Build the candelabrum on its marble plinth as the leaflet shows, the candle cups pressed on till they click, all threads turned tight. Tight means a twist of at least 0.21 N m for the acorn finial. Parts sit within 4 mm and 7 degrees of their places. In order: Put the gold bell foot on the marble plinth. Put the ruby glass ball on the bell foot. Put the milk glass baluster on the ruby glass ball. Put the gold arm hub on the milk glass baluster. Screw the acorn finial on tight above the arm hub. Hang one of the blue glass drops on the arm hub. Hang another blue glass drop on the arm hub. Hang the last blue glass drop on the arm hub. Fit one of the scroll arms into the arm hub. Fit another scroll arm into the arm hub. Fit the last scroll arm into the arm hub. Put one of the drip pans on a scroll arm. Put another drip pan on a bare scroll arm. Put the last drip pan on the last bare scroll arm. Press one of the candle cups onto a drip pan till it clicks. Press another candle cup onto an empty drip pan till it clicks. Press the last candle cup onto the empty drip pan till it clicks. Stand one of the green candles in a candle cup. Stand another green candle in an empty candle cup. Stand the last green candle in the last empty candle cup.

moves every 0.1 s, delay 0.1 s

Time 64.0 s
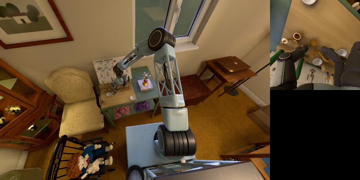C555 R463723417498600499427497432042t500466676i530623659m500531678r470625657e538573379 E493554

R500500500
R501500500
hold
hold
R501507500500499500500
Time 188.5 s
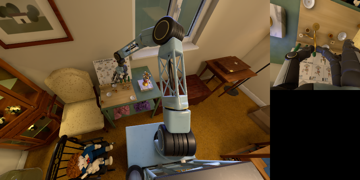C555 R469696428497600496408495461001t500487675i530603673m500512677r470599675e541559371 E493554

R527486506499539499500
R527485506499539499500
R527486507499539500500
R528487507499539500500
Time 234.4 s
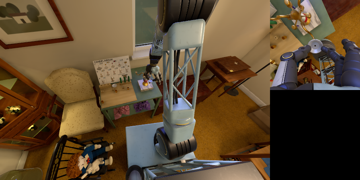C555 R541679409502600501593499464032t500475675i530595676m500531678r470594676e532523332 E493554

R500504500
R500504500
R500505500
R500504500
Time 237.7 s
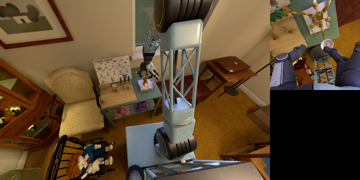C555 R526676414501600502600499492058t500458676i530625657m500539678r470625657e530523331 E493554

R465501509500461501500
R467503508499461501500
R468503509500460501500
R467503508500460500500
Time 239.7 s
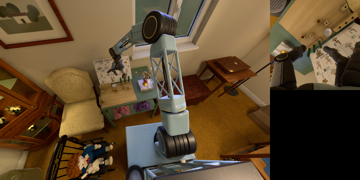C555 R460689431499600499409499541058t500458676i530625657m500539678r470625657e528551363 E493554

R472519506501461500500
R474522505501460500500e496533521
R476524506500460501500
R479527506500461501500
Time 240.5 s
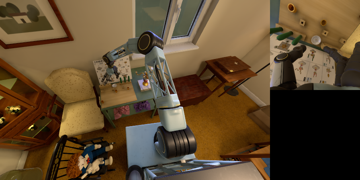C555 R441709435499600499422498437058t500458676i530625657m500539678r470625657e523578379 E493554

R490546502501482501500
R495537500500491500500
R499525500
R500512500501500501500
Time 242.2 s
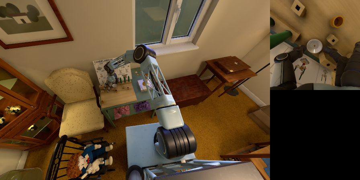C555 R437734436499600499438499421058t500458676i530625657m500539678r470625657e517599385 E493554

Rt500502500m500499500
Rt500505500m500496500
hold
Rt500505500m500495500
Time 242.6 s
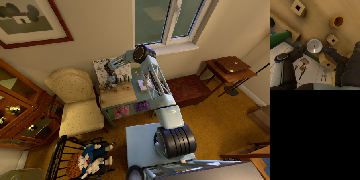C555 R437734436499600499438499421053t500460676i530625657m500537678r470625657e517599385 E493554

Rt500505500m500496500
Rt500505500m500496500
Rt500505500m500496500
Rt500505500m500496500
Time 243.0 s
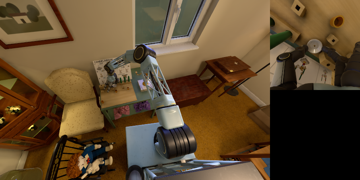C555 R437734436499600499438499421043t500466676i530625657m500532678r470625657e517599385 E493554

Rt500505500m500496500
Rt500505500m500496500
Rt500505500m500501500
Rt500505500m500501500
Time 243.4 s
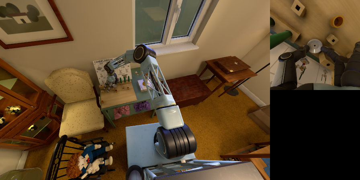C555 R437734436499600499438499421035t500471676i530625657m500529678r470625657e517599385 E493554

Rt500505500
Rt500505500
Rt500501500m500499500
Rt500503499i500498502m500493499r500498502
Rt500506498i500493506m500487497r500494505
Rt500509497m500484496r500493506
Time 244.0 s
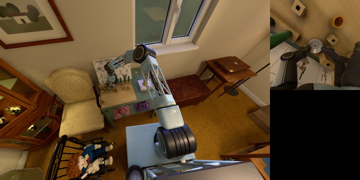C555 R437734436499600499438499421032t500475676i530625657m500531678r470625657e517599385 E493554

Ri500493506m500484495r500493506
Ri500492506r500492506
R500499500i500492506r500492506
Ri500492506r500492506
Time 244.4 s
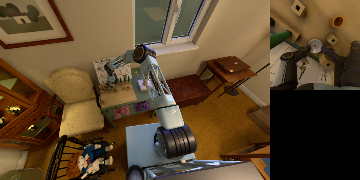C555 R437734436499600499438499421032t500475676i530617664m500530678r470617664e517599385 E493554

Ri500492505r500492505
hold
hold
R500491500i500495503r500496502
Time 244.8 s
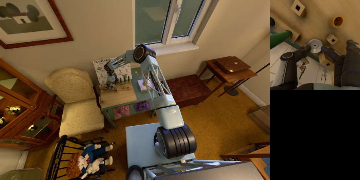C555 R437734436499600499438499421032t500475676i530606671m500530678r470606671e517599385 E493554

R501481500i500494503r500494503
R502467500
R504457500r500495502
R511445503i500497501r500496502
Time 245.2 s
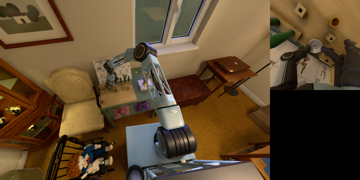C555 R438727436499600499438499421032t500475676i530600674m500530678r470601674e519594384 E493554

R522440505i500496501r500496502
R535441508
R543446510e540465490
R549452511499499500500e543470491
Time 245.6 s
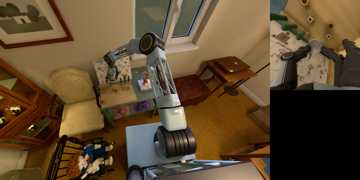C555 R445705438499600500438499421032t500475676i530596676m500530678r470596676e528578380 E493554

R554457513e543473490
R558462513499499499500e542474488
R560465513e542477487
R561467514
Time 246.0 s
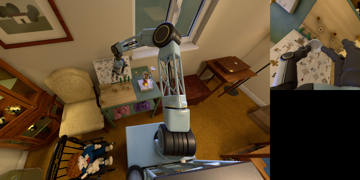C555 R466687442499600499439499420032t500475676i530595676m500530678r470596676e545566375 E493554

R561470514499499500500
R558476513
R552485511
R537498508500500499500
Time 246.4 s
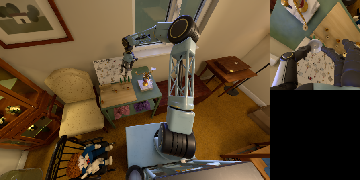C555 R490675447499600499440499420032t500475676i530595676m500530678r470596676e561558370 E493554

R520508505
R506510502
R501506501
hold
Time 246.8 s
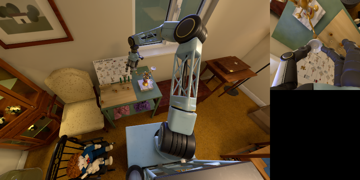C555 R500676450500600499441499420032t500475676i530595676m500530678r470596676e566558369 E493554

hold
hold
R500500499
hold
hold
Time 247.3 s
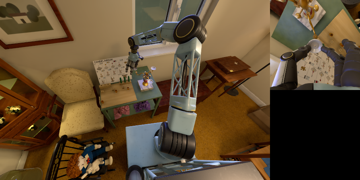C555 R500677450500600499440499420032t500475676i530595676m500530678r470596676e566558369 E493554

R500500500
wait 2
R505501497
R509503493
R512505491
R511506492
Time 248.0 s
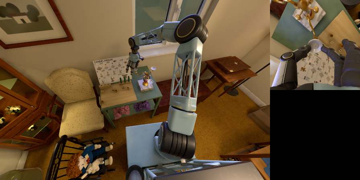C555 R502677448500600499440499420032t500475676i530595676m500530678r470596676e567557368 E493554

R507507495e508501499
R504506498
R501505499
R501505499
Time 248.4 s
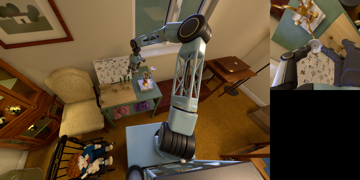C555 R505680446500600499440499420032t500475676i530595676m500530678r470596676e570557367 E493554

R500505499
R501505500
R500503501
R500501500
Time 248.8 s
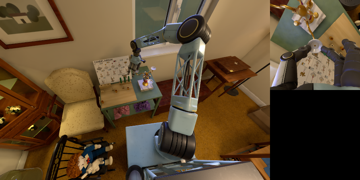C555 R505682446500600499440499420032t500475676i530595676m500530678r470596676e570558368 E493554

hold
hold
R500500500
R500502500
R500506500
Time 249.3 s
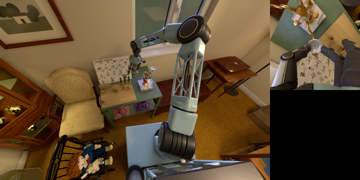C555 R505682446500600499440499420032t500475676i530595676m500530678r470596676e570558368 E493554

R500507500
hold
hold
hold
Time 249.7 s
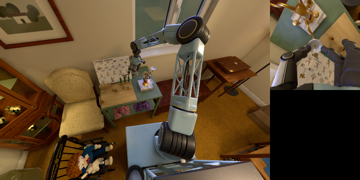C555 R505684446500600499440499420032t500475676i530595676m500530678r470596676e570559369 E493554

hold
Rt500509497i500500501r500499500
Rt500503498i500507497m500490497r500507496
Rt500492499i500516491m500501499r500517491
Rt500485500i500517490m500508500r500522487
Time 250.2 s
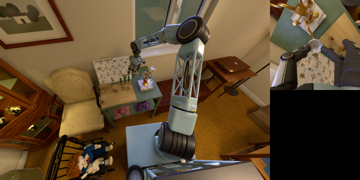C555 R505684446500600499440499420032t500474676i530599674m500530678r470598675e570559369 E493554

Rt500484500i500516490m500511500r500519488
Rt500489501i500514490r500512491
Rt500495500i500512491m500504500r500509492
hold
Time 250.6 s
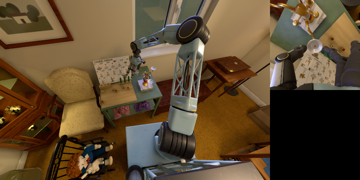C555 R505684446500600499440499420056t500460676i530619662m500539678r470621661e570559369 E493554

hold
hold
R497489497t500504500m500497500
R492479492t500505500m500496500
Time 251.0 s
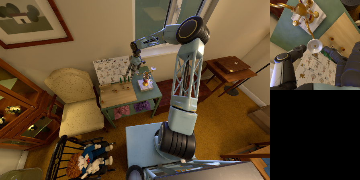C555 R505684446500600499440499420057t500459676i530625657m500539678r470625657e570559369 E493554

R477478478m500496500
R463488465t500505500m500496500
R455505458t500504500m500496500
R458521460499501501500t500501500m500499500e479498501
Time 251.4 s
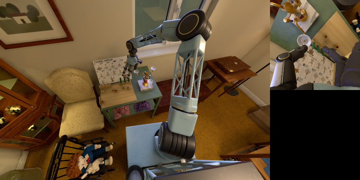C555 R495678436500600499440499420047t500464676i530625657m500535678r470625657e566552365 E493554

R468541468t500504499i500499501m500495499r500498502e482512512
R477556478t500501500i500500499m500499500r500500501e484523519
R486565486t500501500i500500499m500499500
R491567491500500501500t500505499i500499501m500494499r500497503
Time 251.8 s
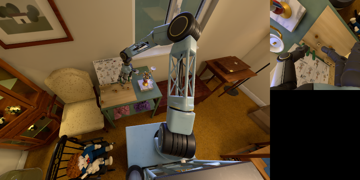C555 R482695425499600498440498420042t500467676i530623658m500532677r470625657e558555368 E493554

R496563495t500501500i500503497m500499500r500499500
R498556497t500504499i500503498m500495499r500499500
R499541499500500501500t500498501i500504496m500502501r500503497
R500526500i500503497r500503497
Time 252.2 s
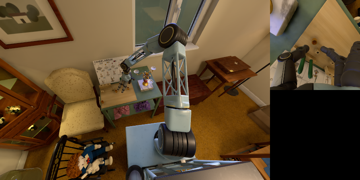C555 R480719422499600498440497420036t500469675i530622659m500528677r470619662e551568377 E493554

R501513501m500503501r500503497
R501506500r500503497
R500502500r500503497
Rr500503497
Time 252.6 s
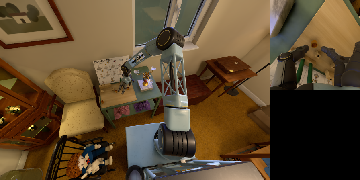C555 R481725423498600498440497420040t500467676i530625657m500531678r470618663e550573379 E493554

hold
R500500500r500503497
Rr500505496
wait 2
R500509500500501500500r500505496
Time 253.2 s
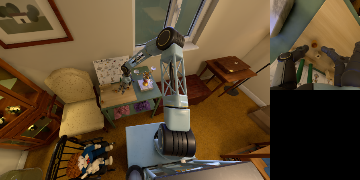C555 R481725423498600498440497420040t500467676i530625657m500531678r470619662e550573379 E493554

R500517501t500502500m500499500r500504496
R499522501t500506500m500495500e496514507
R499518500m500492500r500503497e497512506
R500511499t500506500m500490500e498508504
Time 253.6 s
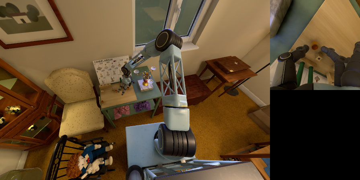C555 R480730423498600498439497421038t500469676i530625657m500530678r470621660e548577381 E493554

R500504500501500500500t500506500m500495500e499502501
Rt500501500m500499500
Rt500507498i500498502m500492497r500503498
Rt500514495i500493506m500479492r500499500
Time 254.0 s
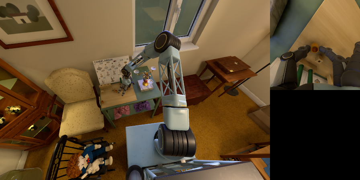C555 R480733423498600498439498421025t500474676i530625657m500523678r470621660e548579382 E493554

Rt500522491m500468485r500495504
Ri500492506r500492506
Rt500521492i500492506m500469486r500492506
Ri500492506r500492506
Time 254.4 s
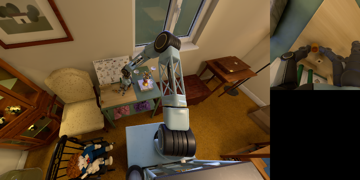C555 R480733423498600499439498421020t500477675i530618663m500520677r470617663e548579382 E493554

Ri500492505r500492505
Ri500492505r500492505
Rt500520492i500492505m500470486r500492505
Ri500492505r500492505
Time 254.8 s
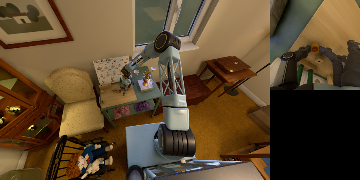C555 R480733423498600499439498421020t500477675i530608669m500520677r470607670e548579382 E493554

R501495500i500492505r500493504
R501487500
R501472500
R501456500
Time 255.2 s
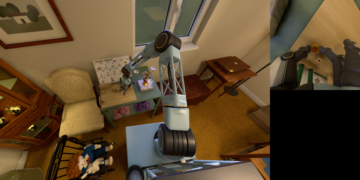C555 R481731423498600499439498421020t500477675i530599675m500520677r470599675e549577381 E493554

R503443502500501500500i500500499r500498501
R506436504499502500500
R511433506499503500500
R516433508499503500500i500497501e524467476
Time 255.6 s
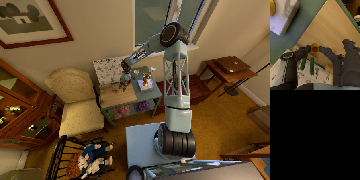C555 R482711424498600499438498422020t500477675i530597675m500520677r470598675e553564374 E493554

R523436512499503499500e526471476
R532442517499503499500
R542452522499503500500
R551465527499503500500
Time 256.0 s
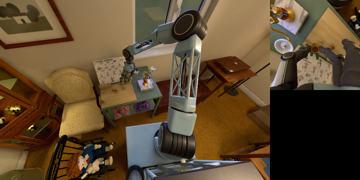C555 R490685428498600499435498424020t500477675i530595676m500520677r470597676e563551364 E493554

R558476530499503500500
R560484532499503500500
R561486531500503500500
R561486531500503499500e529508497
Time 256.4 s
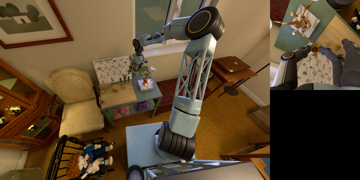C555 R512674439498600498432497427020t500477675i530595676m500520677r470597676e575549359 E493554

R561487532500503499500e527510499
R561489532
R558496530500502500500
R551506526
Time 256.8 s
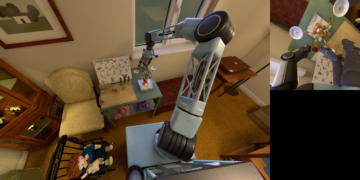C555 R537669452498600498429497429020t500477675i530595676m500520677r470597676e586553359 E493554

R538515520
R521519511
R507515504
R501509500
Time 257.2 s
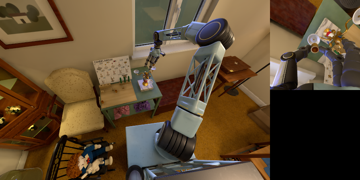C555 R553673460497600497429496430020t500477675i530595676m500520677r470597676e592560361 E493554

hold
R500502500
hold
hold
